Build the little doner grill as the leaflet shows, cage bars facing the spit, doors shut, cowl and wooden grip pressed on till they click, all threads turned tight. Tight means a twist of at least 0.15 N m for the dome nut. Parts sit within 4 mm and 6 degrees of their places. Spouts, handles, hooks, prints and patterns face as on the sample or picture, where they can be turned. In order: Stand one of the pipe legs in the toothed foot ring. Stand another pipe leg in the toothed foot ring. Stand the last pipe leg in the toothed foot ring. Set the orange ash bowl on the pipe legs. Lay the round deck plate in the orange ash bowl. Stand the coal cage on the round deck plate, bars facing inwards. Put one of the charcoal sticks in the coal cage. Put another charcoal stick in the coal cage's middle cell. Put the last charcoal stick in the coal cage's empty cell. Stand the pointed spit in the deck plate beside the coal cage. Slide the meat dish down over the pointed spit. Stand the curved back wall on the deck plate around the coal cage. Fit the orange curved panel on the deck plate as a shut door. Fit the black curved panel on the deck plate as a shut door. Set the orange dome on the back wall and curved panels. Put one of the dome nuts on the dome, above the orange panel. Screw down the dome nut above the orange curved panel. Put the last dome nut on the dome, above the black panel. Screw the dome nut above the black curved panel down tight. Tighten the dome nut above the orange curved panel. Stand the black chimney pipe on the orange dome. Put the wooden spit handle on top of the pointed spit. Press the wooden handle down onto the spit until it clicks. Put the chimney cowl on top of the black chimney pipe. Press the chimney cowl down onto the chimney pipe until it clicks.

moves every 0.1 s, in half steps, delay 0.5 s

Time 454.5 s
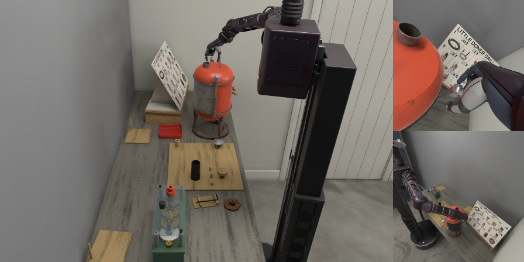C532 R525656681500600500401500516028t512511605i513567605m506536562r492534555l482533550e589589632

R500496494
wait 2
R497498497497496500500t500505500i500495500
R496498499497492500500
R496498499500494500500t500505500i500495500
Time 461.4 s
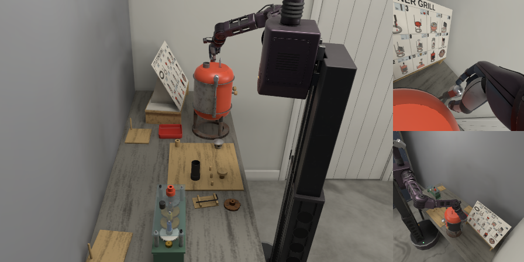C532 R525656681500600500481500598024t509514604i514565605m506537557r491535550l481534545e588587633

hold
hold
hold
hold
hold
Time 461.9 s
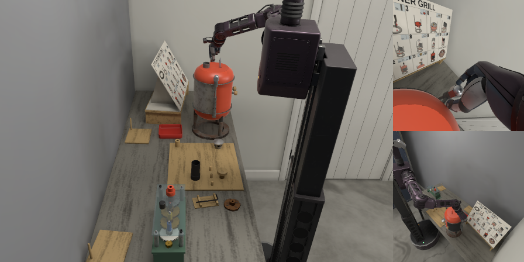C532 R524656681500600500481500598023t512515604i513564605m506536562r492533554l481534548e588587633

R500500500
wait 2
R500498497
hold
R500494497
R500486497
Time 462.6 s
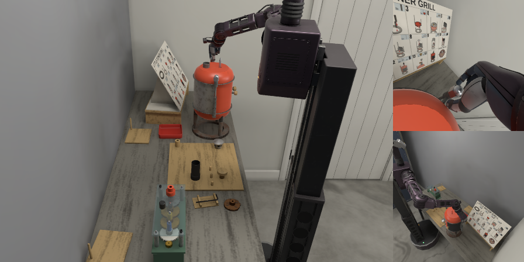C532 R524656681500600500481500598023t512515604i513564605m506536562r492534556l482533550e588587633

R500472497
R500454497
R500438497
R499422496
R499418496500496500500
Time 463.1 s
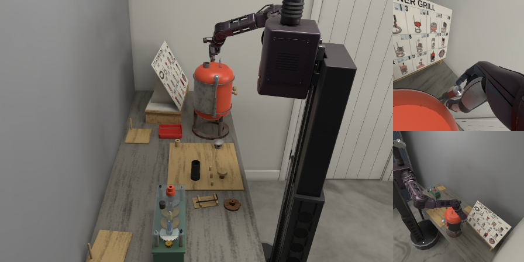C532 R524655681500600500481500598023t512515604i513564605m506536562r492534556l482533550e588587633

R499434496501488499500
R499456496501478499500
R496470493500468500500
R493474493501464501500
